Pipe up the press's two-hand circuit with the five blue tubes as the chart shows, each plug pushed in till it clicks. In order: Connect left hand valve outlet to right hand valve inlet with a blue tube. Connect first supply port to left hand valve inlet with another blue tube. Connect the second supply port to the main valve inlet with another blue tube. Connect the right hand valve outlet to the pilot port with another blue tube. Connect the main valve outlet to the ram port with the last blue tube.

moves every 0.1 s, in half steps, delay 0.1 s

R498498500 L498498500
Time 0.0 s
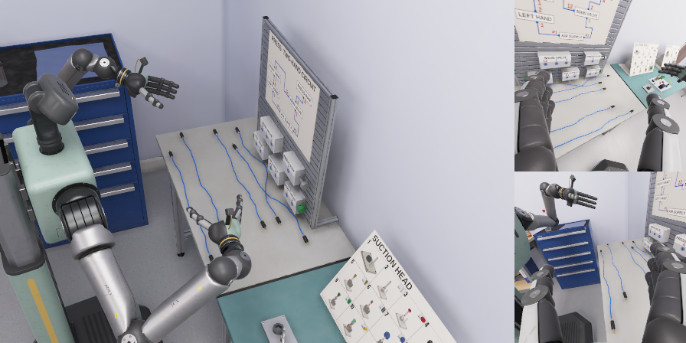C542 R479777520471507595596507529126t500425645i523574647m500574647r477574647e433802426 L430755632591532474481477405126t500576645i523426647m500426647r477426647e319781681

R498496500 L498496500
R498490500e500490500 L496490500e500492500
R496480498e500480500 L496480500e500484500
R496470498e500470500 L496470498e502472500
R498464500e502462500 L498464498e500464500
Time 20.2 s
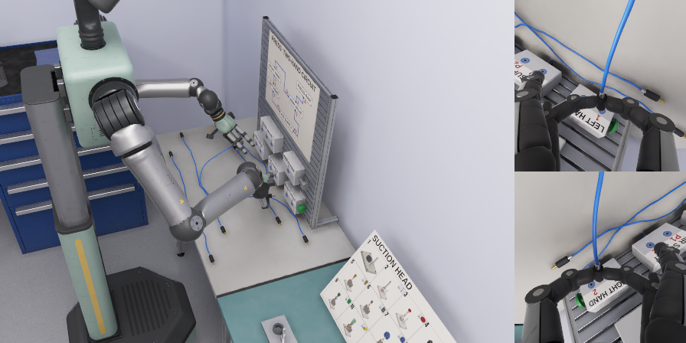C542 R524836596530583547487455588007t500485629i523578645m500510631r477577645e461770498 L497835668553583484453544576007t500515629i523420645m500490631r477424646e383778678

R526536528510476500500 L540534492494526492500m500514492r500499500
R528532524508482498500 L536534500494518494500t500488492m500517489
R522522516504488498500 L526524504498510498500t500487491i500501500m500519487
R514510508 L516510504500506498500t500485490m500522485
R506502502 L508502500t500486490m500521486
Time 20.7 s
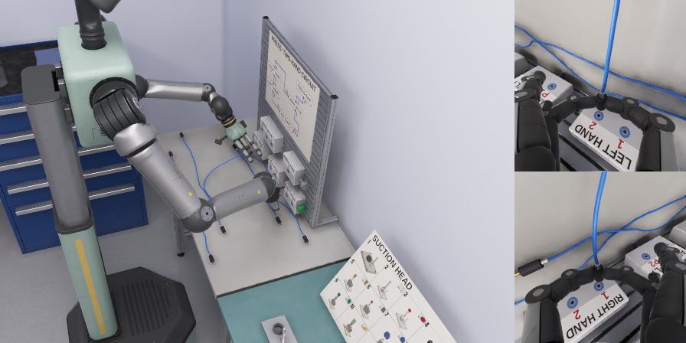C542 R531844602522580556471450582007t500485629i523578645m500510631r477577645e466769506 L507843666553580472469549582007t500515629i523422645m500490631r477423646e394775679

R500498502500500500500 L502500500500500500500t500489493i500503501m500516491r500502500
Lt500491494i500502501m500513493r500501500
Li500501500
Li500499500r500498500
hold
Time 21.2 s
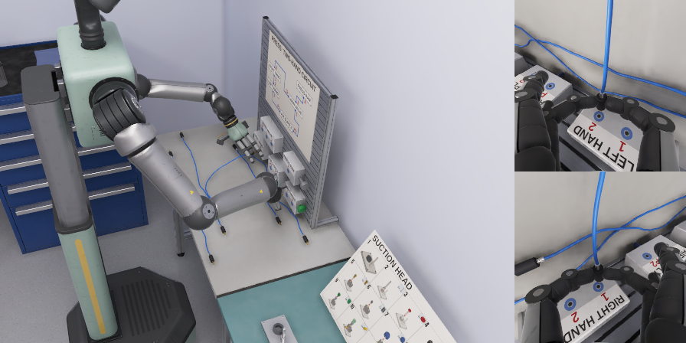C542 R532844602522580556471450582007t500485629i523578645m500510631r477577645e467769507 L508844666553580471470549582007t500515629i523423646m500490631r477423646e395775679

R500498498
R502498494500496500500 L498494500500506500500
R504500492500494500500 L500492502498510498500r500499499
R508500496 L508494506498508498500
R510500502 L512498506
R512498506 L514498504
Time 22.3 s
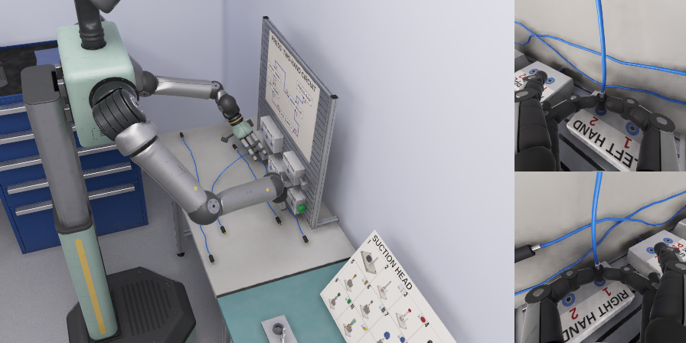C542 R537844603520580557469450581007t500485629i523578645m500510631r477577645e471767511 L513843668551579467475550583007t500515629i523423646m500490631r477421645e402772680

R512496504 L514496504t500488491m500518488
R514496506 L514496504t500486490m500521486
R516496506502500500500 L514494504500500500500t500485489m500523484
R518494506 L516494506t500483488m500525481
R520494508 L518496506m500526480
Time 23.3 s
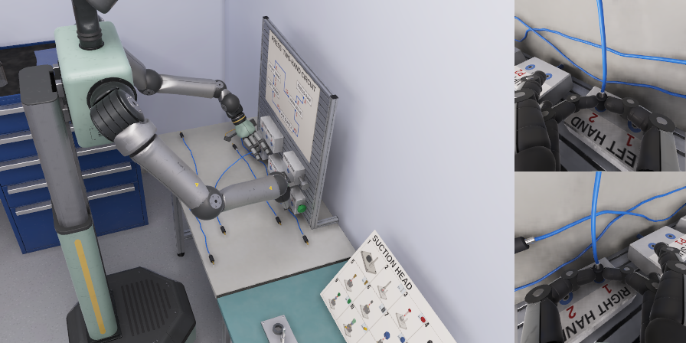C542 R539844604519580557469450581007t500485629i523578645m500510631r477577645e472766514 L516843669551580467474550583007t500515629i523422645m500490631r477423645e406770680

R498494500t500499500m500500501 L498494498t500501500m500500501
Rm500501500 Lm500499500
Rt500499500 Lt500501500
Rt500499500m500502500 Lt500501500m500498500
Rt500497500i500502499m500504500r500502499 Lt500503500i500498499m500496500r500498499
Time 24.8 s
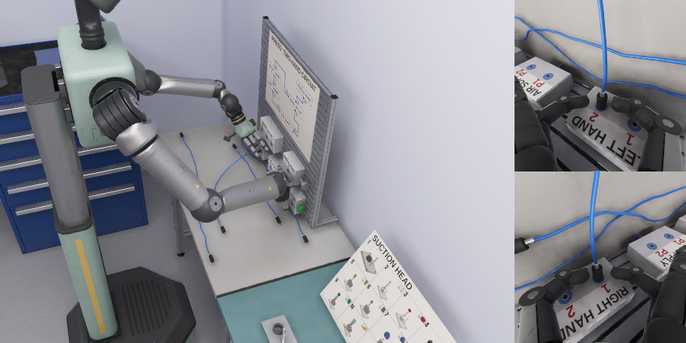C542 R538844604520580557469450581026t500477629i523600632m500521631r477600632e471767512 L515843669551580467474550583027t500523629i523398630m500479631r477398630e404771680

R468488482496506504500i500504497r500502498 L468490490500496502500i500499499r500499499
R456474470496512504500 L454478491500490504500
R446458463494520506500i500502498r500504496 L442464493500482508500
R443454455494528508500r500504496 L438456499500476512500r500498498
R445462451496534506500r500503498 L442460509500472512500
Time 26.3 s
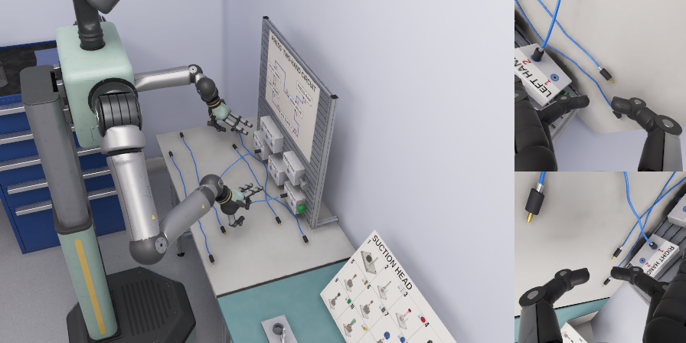C542 R503835569549584525544452576026t500477629i523603629m500521631r477603629e435769476 L484834693538592502414535537027t500523629i523399630m500479631r477399631e380776682

R516500508490526522500 L480500542498468516500
R522498512490526526500 L482500540498468518500
R520498510490526526500 L482502536498472520500
R518500512488524528500 L482500534498472520500
R518500514490522526500 L494494526498476516500e548468529
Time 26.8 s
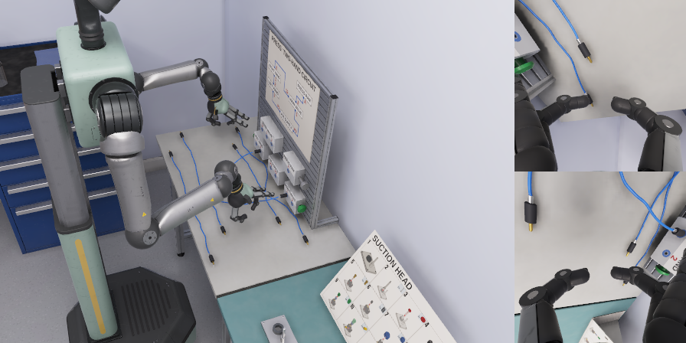C542 R508836571532595507571472565026t500477629i523603629m500521631r477603629e425786510 L479834704521597509402520509027t500523629i523399631m500479631r477399631e391774682

R514498512492518522500 L496496520498480514500e533436576
R514498508492514518500 L486500522498480514500e523428582
R512498508494514516500 L480502522496480514500e525440558
R514498508492518518500 L484500522496480514500e537440548
R516500510492520520500 L486498524496478514500e540440540
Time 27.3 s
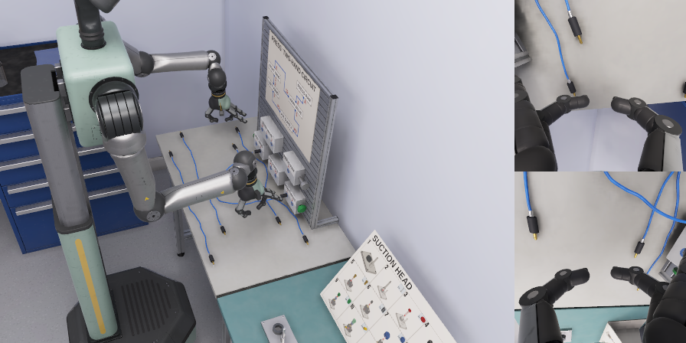C542 R511836574513599497584491553026t500477629i523603629m500521631r477603629e429787534 L476835711506599509401507490027t500523629i523399631m500479631r477399631e399758699

R514498508494516518500 L488498522496482512500e536454524
R508498504496510512500 L492498512498490508500e526470512
R502498500 L494496502500494504500
hold
L498496496
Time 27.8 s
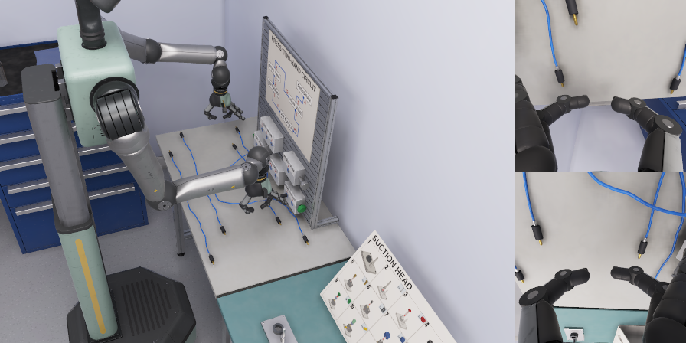C542 R514836575503600493589501546026t500477629i523603629m500521631r477603629e434785540 L474835715498600508402500480027t500523629i523399631m500479631r477399631e403751703

hold
hold
hold
R502500498 L502498496
L502498496
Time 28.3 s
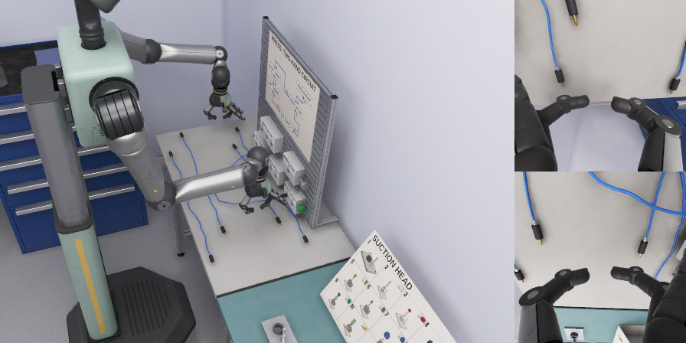C542 R514836575503600493589500546026t500477629i523603629m500521631r477603629e435785540 L475835715498600508402500480027t500523629i523399631m500479631r477399631e404751703

hold
R500498498
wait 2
R498506498498500504500 L496504498498502504500
R496518498496498512500 L494516498496502510500
R496536498494498518500 L496534498494502516500
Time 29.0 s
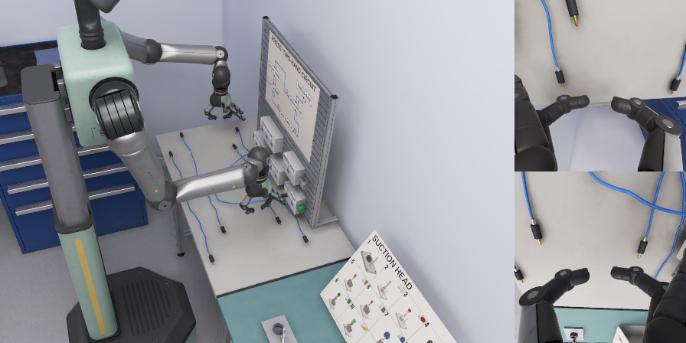C542 R514837575501600492589503546026t500477629i523603629m500521631r477603629e437785541 L474836715496600507402497481027t500523629i523399631m500479631r477399631e407750702

R496550498492500522500 L496548498492504522500
R500556500494500518500 L498552498494504518500
R506552502 L504548498498502508500
R506538502500500502500 L502538500500500502500
R502524500 L502526500
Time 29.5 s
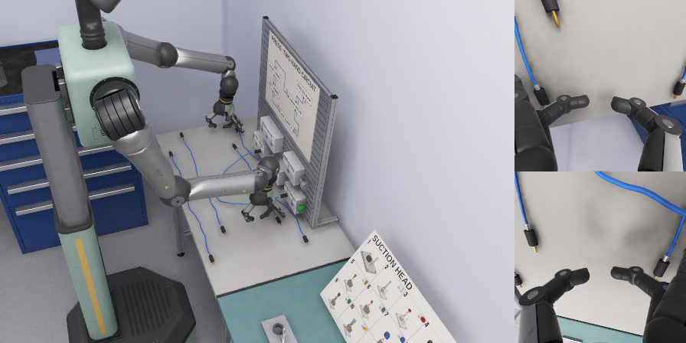C542 R514851576487598487587518546026t500477629i523603629m500521631r477603629e446782541 L475850715482598502403483483027t500523629i523399631m500479631r477399631e423749692

R492512496 L494514498
R478504490 L482504492
R460500484 L464498486
R446498481i500499501 L448496481i500498498
R440498477 L454488483502500500500
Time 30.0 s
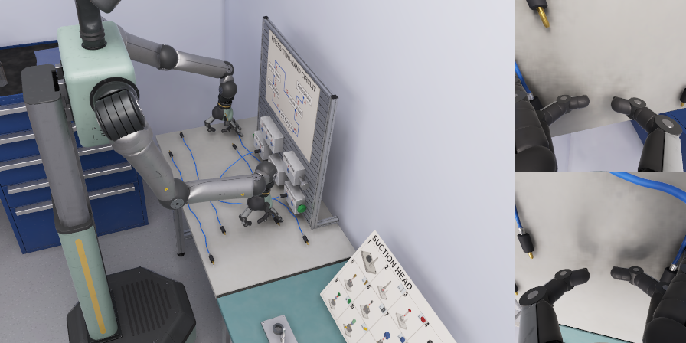C542 R509854574487598487587518546026t500477629i523603628m500521631r477603629e438784539 L470853713483598502403483483027t500523629i523398629m500479631r477399631e414753695

R440498477 L474476488508500498500i500499498
R454492481498500498500 L502468496514500494500i500499499
R474482486496500494500 L524466502520500490500i500498498
R496472496494502486500 L540476510526500486500
R518466506490502478500 L550490511530500484500e504498500
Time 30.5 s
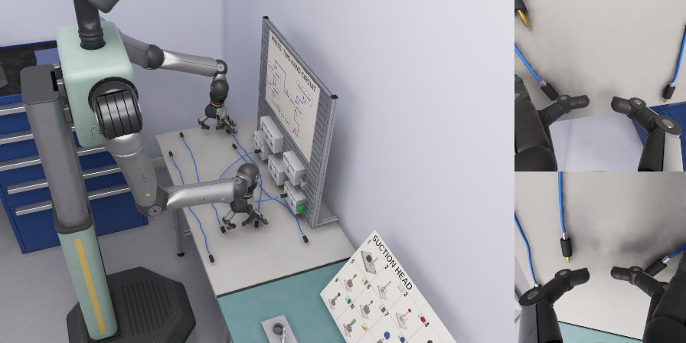C542 R497851570491599486588515546026t500477629i523603629m500521631r477603629e427787534 L469846713489598515402492482027t500523629i523399631m500479631r477399631e406754699

R538474514488502474500 L554500513532500484500
R552490519486502470500 L558502515532500484500i500498498
R556502523486502468500 L548504511526500486500
R558504521488504468500 L536502508520500488500
R548504517490502472500 L520500506514500492500
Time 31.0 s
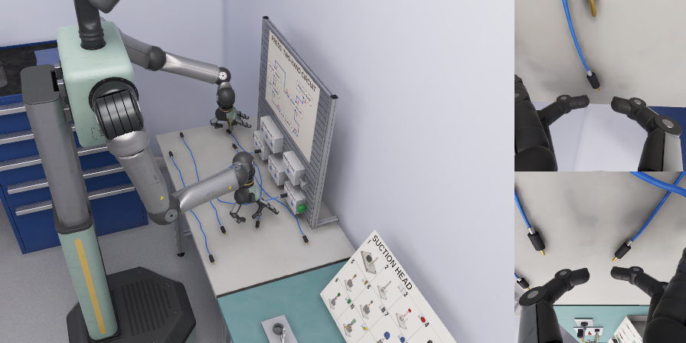C542 R510847575517595472590496543026t500477629i523603629m500521631r477603629e446783524 L484847718502592540402510481027t500523629i523399631m500479631r477399631e409755697

R534502514492500478500
R520500508496500488500 L498496498
hold
hold
R498498498500500500500
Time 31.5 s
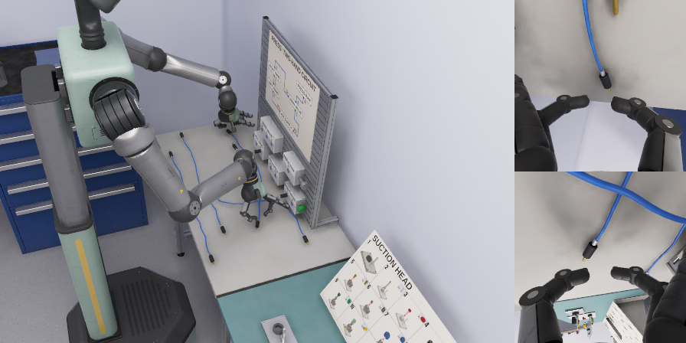C542 R518848577529590467590487542026t500477629i523603629m500521631r477603629e454780523 L486847718504590544403514482027t500523629i523399631m500479631r477399631e409755697

hold
hold
hold
hold
R494506500500512498500 L498508498500496500500
R492514500502524498500 L496520498500492500500
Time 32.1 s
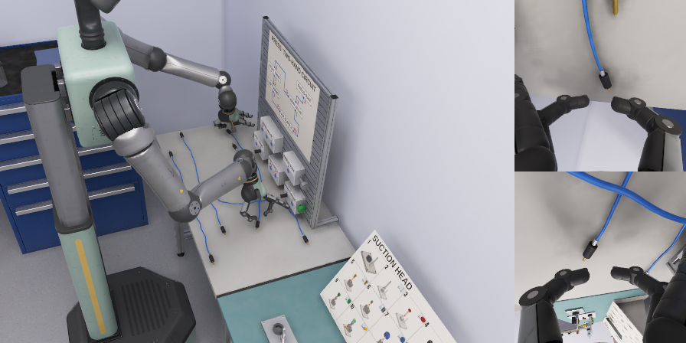C542 R517848577529590466590487541026t500477629i523603629m500521631r477603629e454779524 L485847718504590544403514481027t500523629i523399631m500479631r477399631e409755696

R490520502502530500500 L498528498500490500500
R490524500500532500500 L498530498500490500500
R492524502500524500500 L498524498
R496520498500512498500 L498516498
R496518498500504498500 L498510498
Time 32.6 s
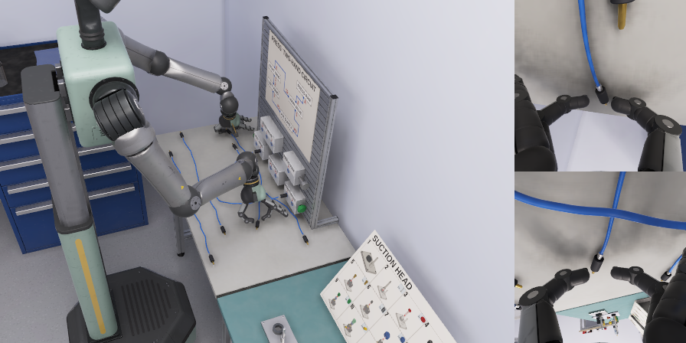C542 R515854578520590461597486518026t500477629i523603629m500521631r477603629e454779530 L485855719501590544404513474027t500523629i523399631m500479631r477399631e412757693

R498516498 L498506496500500498500
R498508500 L498502498
R498502498 L498500498
hold
hold
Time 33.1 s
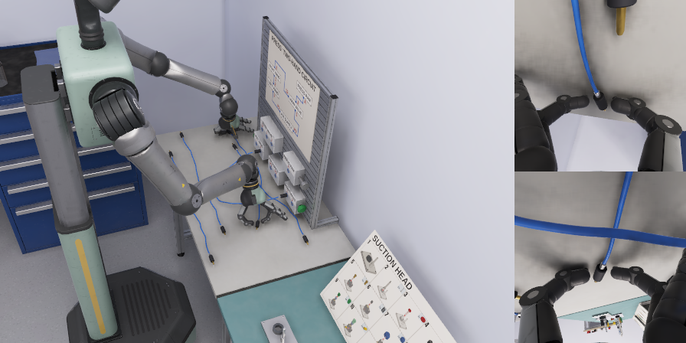C542 R515857578520590461597485517025t500478629i523603629m500521631r477603629e455779530 L485856718501590544404514474026t500522628i523399631m500479631r477399631e412757692

Rt500503500m500496499 Lt500497501i500498498m500504500r500498498
Rt500504500m500495499 Lt500496501m500505500
Rt500504500m500495500 Lm500505500
Rt500503500m500495500 Lt500497501m500505500
Rt500503500m500495500 Lt500497501m500505500
Rm500495500 Lt500497500m500505500
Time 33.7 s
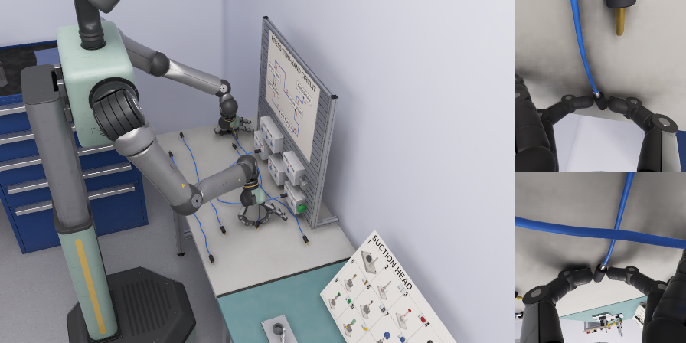C542 R515857578520590461597485517014t500482629i523603629m500514631r477603629e455779530 L485856718501590544404514474015t500518629i523400631m500485631r477400631e412757692

Rt500503500m500495500 Lt500497500m500505500
Rt500501500m500501500 Lt500496500m500505500
Rt500505497i500498502m500491494r500497502 Lt500498499i500498498m500505497r500498498
Rt500511493i500494505m500482487r500494505 Lt500492495i500501500m500515490r500501501
Rt500513492m500479486r500494505 Lt500486490i500504503m500523482r500504503
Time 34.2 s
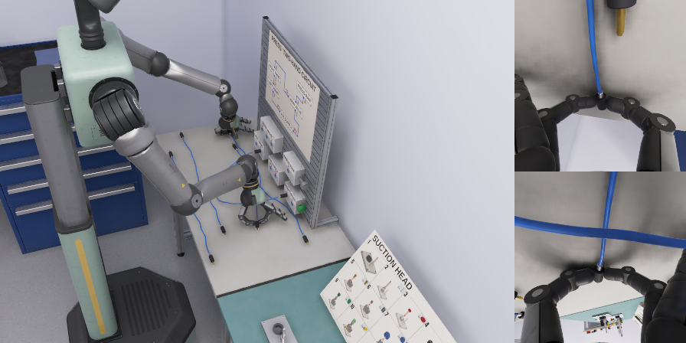C542 R515857578520590461597485517008t500484628i523601631m500510629r477600631e455779530 L485856718501590544404514474008t500516629i523401632m500490630r477400632e412757692

Rt500509494i500494505m500485491r500494505 Lt500485489i500506504m500523482r500506505
Rt500507496i500494505m500489495r500494505 Lt500483489i500505503m500525483r500507505
R498500498i500494505r500493505 Li500503502r500506505
Ri500493505r500493504 Lm500525482r500506504
Rt500508495m500488494r500493504 Lt500483488i500501501r500506504
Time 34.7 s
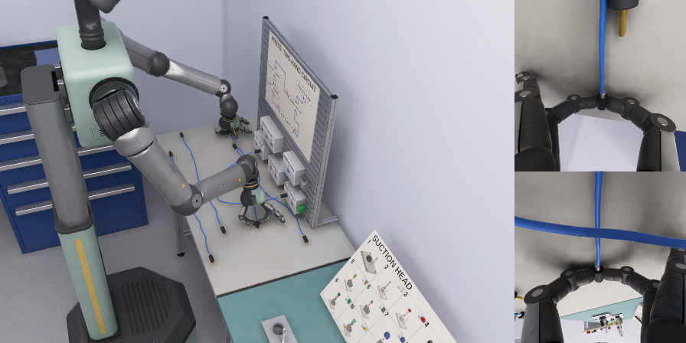C542 R515857578520590461597485517008t500484629i523592638m500510630r477590639e455779530 L486856718502590544404515474008t500516629i523410639m500490630r477409638e412757693

Rt500510494m500485492r500493504
Rt500512493i500497502m500483490r500493504 Li500501501r500504503
Rt500513491m500481487r500493504
Rt500515490m500479485r500493503
Rt500516489m500476483 Lr500498499
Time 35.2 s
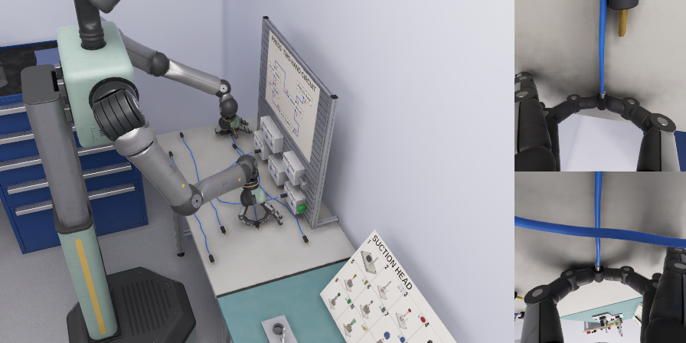C542 R515857578521590461597485517008t500484629i523590639m500510630r477580644e455779530 L486856718502590544405515474008t500516629i523409639m500490630r477414642e412757693

R498496498500498502500 L498496498500502500500
R498488496502492500500t500518488m500475482 L498490500500506498500
R498476500504484498500m500475482 L498478498498512496500
R498464506506476500500t500515490i500498501m500479486r500499501 L496464496496518492500t500485490i500502501m500520486r500499499
R496460514506470502500t500511493i500497502m500484491r500497502 L498460488494522488500t500489493i500503502m500515491r500501500
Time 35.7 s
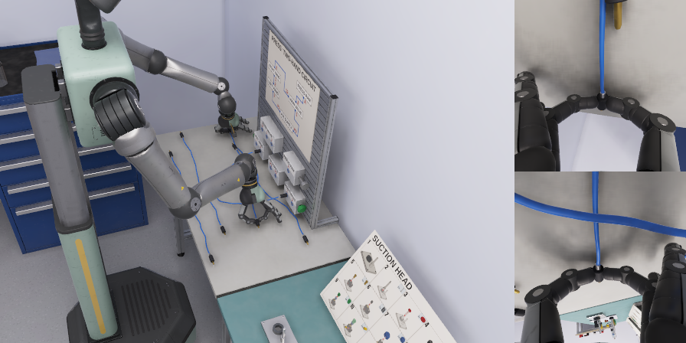C542 R515853579525591466595484528007t500485629i523588641m500510631r477577645e453780526 L486852718509590542403518482008t500516629i523411640m500490630r477413641e406756698

R494466528506468502500t500509494m500488493 L500466480492526488500t500490494m500513493r500500499
R496472540508466504500r500499500 L504470472492528488500t500491494i500502501m500512493
R497478546508464506500i500502499m500486492r500501499 L506476466492530486500t500490494i500499500m500513493r500495497
R495480550508464506500t500509495 L506478462492530486500t500491494m500512493
R493476554508462506500t500511494m500483490r500502499 L506478460492530486500i500499500m500513492r500494496
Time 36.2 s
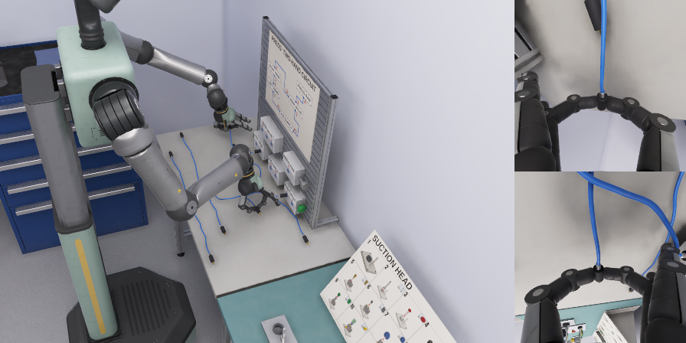C542 R514846590530594481582486556007t500485629i523584643m500510631r477576646e452781526 L487844710530591530405529507008t500515629i523412641m500490631r477416643e394751706

R493474554508462506500t500513493m500481488 L504478462492530486500i500500499m500512493
R495476550508464506500t500510495m500486492 L504478462492532484500i500499499
R495480548510464504500t500511493m500483489 L506480462492530484500t500490493i500501500m500514491
R495482548510464502500t500510494m500485491 L508480460490530486500t500491494i500505503m500513492
R495484548510466498500 L508482460492530486500m500512493
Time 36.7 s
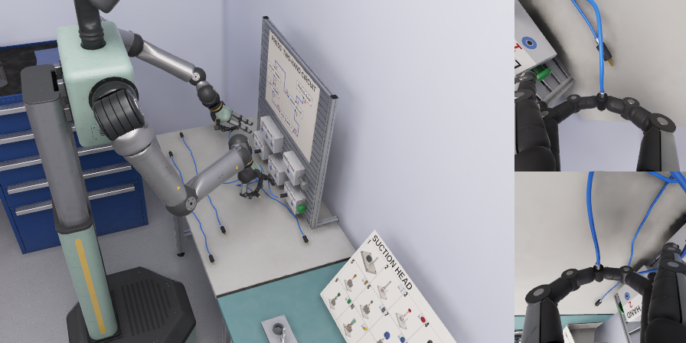C542 R512840605529596499558483580007t500485630i523586642m500510631r477577645e451781531 L489839699548587512415543531008t500515629i523414641m500490631r477416643e385746711

R495486548512466494500 L506484462492532484500i500505502
R492488544514466492500m500484490r500501500 L506486462492532486500
R493488546514466490500m500485491 L506486462492530486500i500502501m500513492
R495490546514466490500 L508488460492530486500i500503501m500512493
R495490546514466490500 L508490462492530486500e500494504
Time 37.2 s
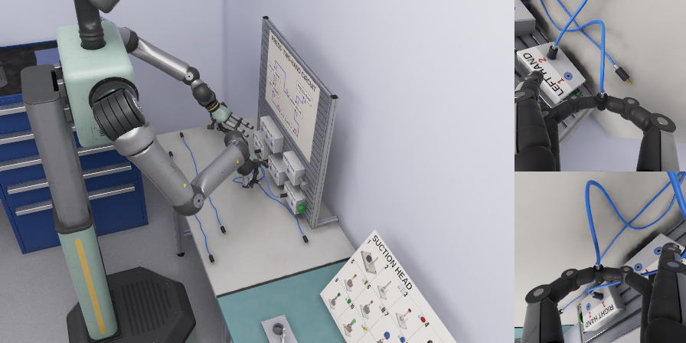C542 R511837619534592520527470592007t500485630i523587642m500510631r477578645e458777528 L492835688559580490434556550008t500515629i523420644m500490631r477416643e381744713

R494490544514466490500e536478488 L508490464490530484500i500503501
R495490546514466490500e536478492 L508490464490530484500
R496494544514466490500m500484490 L512496466492530486500
R502504540512466492500m500485491 L520508472492530486500
R512516536512466494500t500511493m500483489 L526520480492530486500
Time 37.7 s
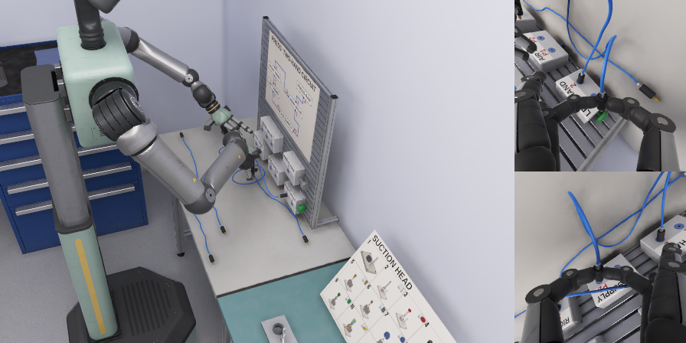C542 R511836632532585541494459591007t500485630i523587641m500510631r477578645e467772526 L495835679563569465459568560008t500515629i523422645m500490631r477416643e384745712

R520530532510466496500t500513492m500480487 L532532488492528488500
R524536526508468496500t500511493m500483489r500499500 L536536496494522490500
R526530520506476498500t500513492m500480487 L532530500496516492500t500490493m500514491
R522520512504486500500t500515491m500478485 L524518502498510494500t500491494m500512493
R514510506502494500500t500512493m500483489r500499501 L512508502
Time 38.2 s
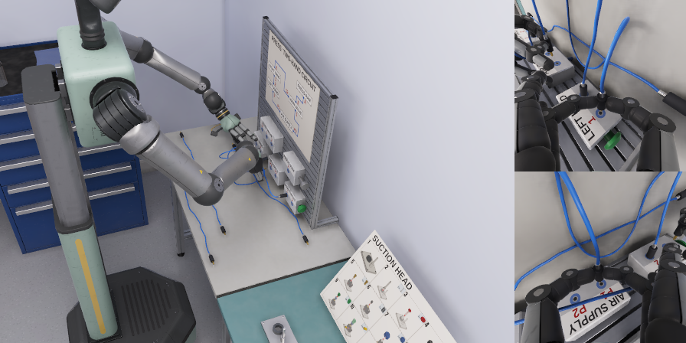C542 R518844640523582553471454584007t500485630i523587641m500510631r477577645e471768532 L504843678561561450477574563008t500515629i523422645m500490631r477416643e397752705

R506502502t500510494i500501499m500485491 L506500500
Rr500500501
R500498498r500501500
hold
hold
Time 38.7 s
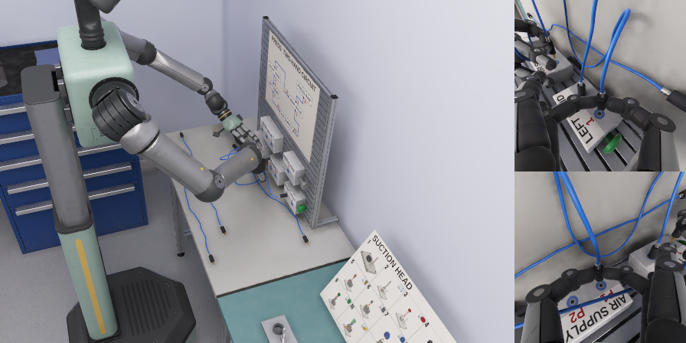C542 R519845640522582553470454583007t500485630i523584643m500510632r477577646e472768534 L505843679561561450477574563008t500515629i523422645m500490631r477416643e399752704

Rr500501499
R498496498502498498500 L500496498502504500500
R500496498502494498500 L500496500502510496500
R504498498 L504496500502512496500
R508496502 L508498500
R510498502500498500500 L510496502
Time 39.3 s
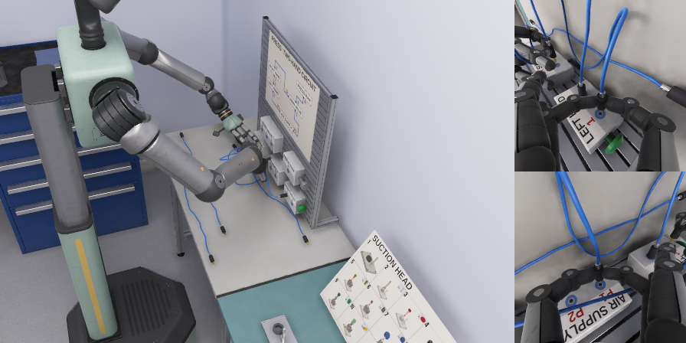C542 R519845641522581555468453582007t500485630i523584643m500510632r477578645e472767534 L506843679559561447483574565008t500515629i523422645m500490631r477416643e402751703

R512498502 L510498504
R510496504 L510496502
R510496504 L510496500
R510496502 L510498502
R512496504t500512493i500505497m500482489 L512496502
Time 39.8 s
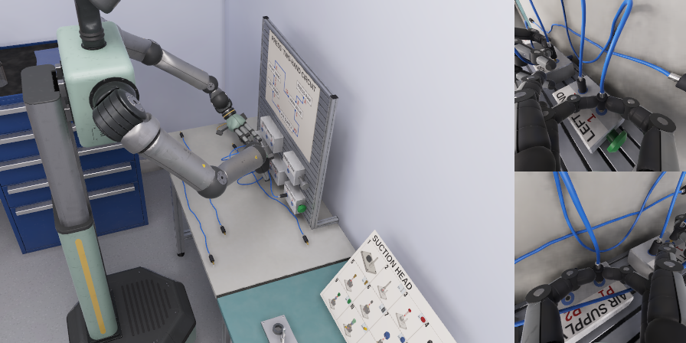C542 R522845642521581555467453582007t500485630i523584643m500510632r477578645e474766537 L509843680559561447482574565008t500515629i523422645m500490631r477416643e406751702

R514496504t500513492m500480487 L514494502t500490493m500514492
R514496504t500515490m500478484 L514494502t500488492m500517489
R516496506t500517489m500476482 L514496502t500486491m500519488
R518494506502502498500t500518488m500473480 L516494504t500485490m500521485
R520494506t500519487m500472478 L518494504t500484489m500524483
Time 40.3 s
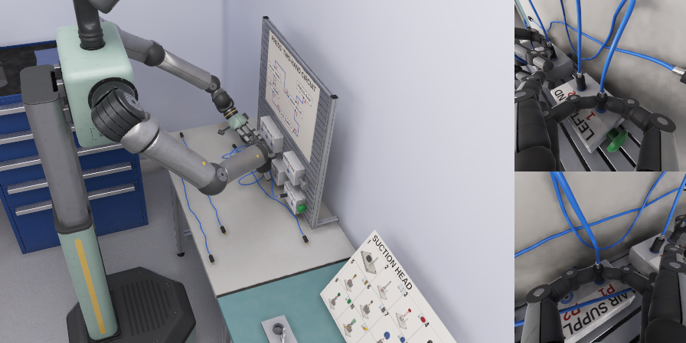C542 R524845642521581554467453582007t500485630i523588641m500510632r477578645e474765539 L510843681558561447482574565008t500515629i523422645m500490631r477416643e409751700

R518496506 L520494504500498498500t500483488m500525482
R516494506 L518494504
hold
hold
R508494502t500517488i500502499m500475481r500502499 L506494500t500491495m500514492r500498499
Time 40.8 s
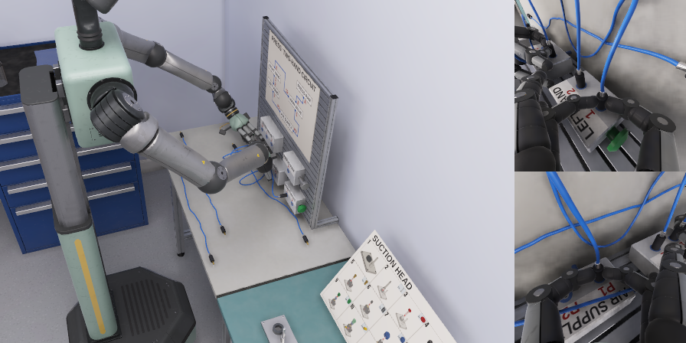C542 R525845643521581555467453582007t500485630i523588640m500510632r477578645e474765540 L512843681559561447482574565008t500515629i523422645m500490631r477416643e410751699

R502494498t500508494i500504497m500488490r500512494 L502492498t500501500m500501500r500499500
R500494498t500497498i500511491m500505497r500514492 L500492498m500499500
Rt500492499m500511499r500517490 Lt500501500
Rt500491500i500510492m500512500 L498496496t500501500m500498500r500501500
Rm500512501r500514489 Lt500501500i500498499m500498500r500499500
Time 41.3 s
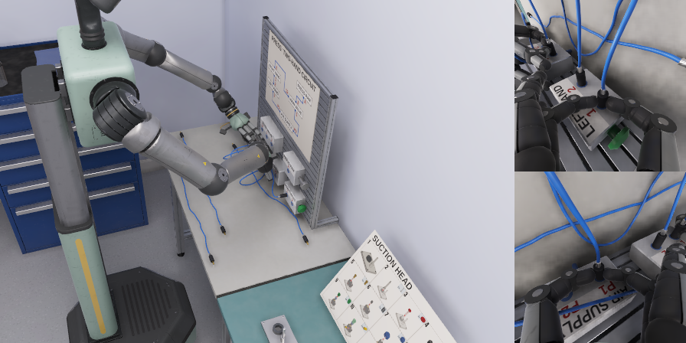C542 R526844643522581555467453582016t500482628i523593637m500515630r477593637e474765538 L512842681559561447482574565010t500517629i523422645m500489631r477416643e408751701

Rt500497500i500507494m500508500r500508493 Lt500505500i500494497m500494500r500497498
Ri500507494m500505500r500505496 Lt500509500i500490495m500491500r500489493
Ri500508493 Li500480487m500492500r500486490
R496500498i500508493m500501501 L498498496t500504500i500484490r500487490
R492500496500498502500t500504500i500505495m500498500r500499501 L492498492504500502500t500499500i500486490r500490492
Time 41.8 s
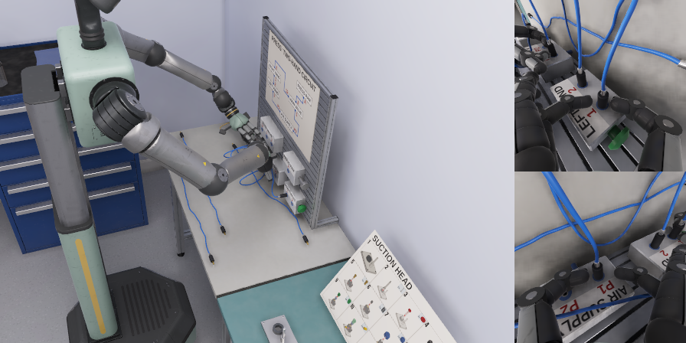C542 R525844643522581555467453582031t500477628i523599633m500525630r477603629e474765538 L512843681559561447482574565026t500524629i523408637m500481631r477408638e408751701

R486500492t500507498i500500499m500492497r500497503 L484498490510500504500t500498500r500490491
R478496486498502500500t500510496i500496503m500486494r500494505 L472494488514498508500r500490491
R472490480496506500500t500509496i500494505m500486494r500492506 L462484488516494510500r500493494
R470478474494510502500t500506498i500495504m500492497r500493505 L450468491512488512500r500497497
R468470466492516502500t500492503i500506495m500508505r500505495 L440458491508482514500r500497497
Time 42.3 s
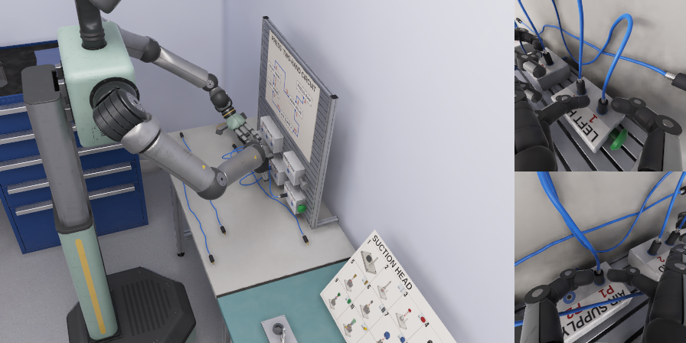C542 R520843640522582553470454584008t500486625i523593637m500512625r477596635e472768532 L505841679557570456475565572026t500523629i523398629m500479631r477400631e397747708

R470462458488522502500i500506495m500510506 L440456495506476512500r500498498
R469460452484524504500 L446462495506472508500
R479462448484526504500i500504497r500503498 L458474494508472502500
R487468444484528504500 L468486494512472496500
R493474440482528504500i500504497 L474496494514470492500
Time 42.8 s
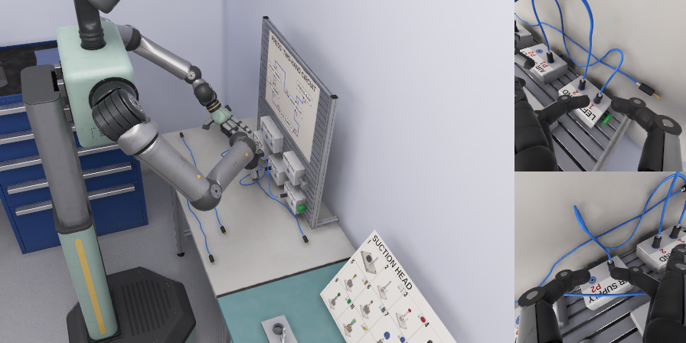C542 R512833628529588537490465593025t500478628i523597634m500520631r477603629e468771526 L491832679560576476453558567026t500523629i523398629m500479631r477397629e381742714

R497478440482528504500i500504497 L476500494516470490500
R497482442482528504500i500504496 L476500496516470490500
R497482442482528504500 L474500494516470490500
R497480442482526504500i500504497e441530557 L476500494516470490500e490522486
R499480442482528504500i500502498e411538577 L476500494516470490500
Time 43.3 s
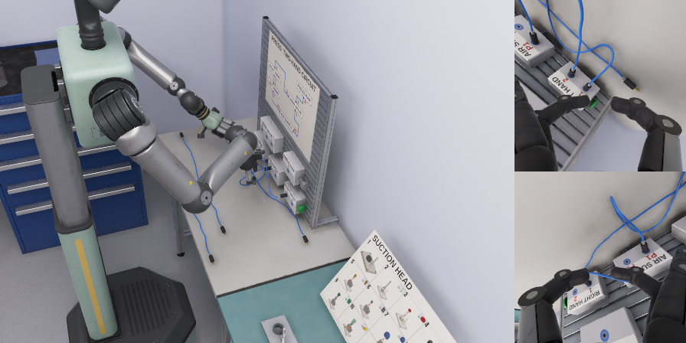C542 R512828611532594514517480597026t500477629i523599632m500521631r477602629e457778533 L484832679569572505440553559026t500523629i523398629m500479631r477397629e374746712

R497484442482528504500i500504497e403534577 L478500496516472490500
R493486440482528506500e423522555 L478502496516472490500
R493486442482526504500i500501499e448510531 L478500494516472490500
R495488450484522504500e476504512 L480500494514474492500
R498492464488516502500i500501499e488502502 L486502494512480494500
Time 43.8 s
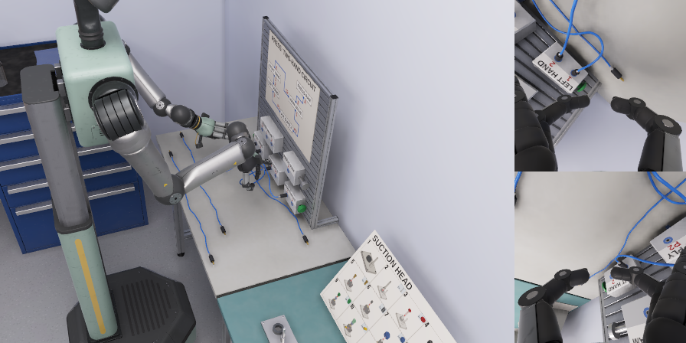C542 R511823595529595492541495591026t500477629i523601630m500521631r477602629e438783545 L478833679570564533430552548026t500523629i523398629m500479631r477397629e375757704

R498494478494510502500e496502498 L494500496508488496500
hold
R496498496 L498498498
R496498498 L498498498502500500500
hold
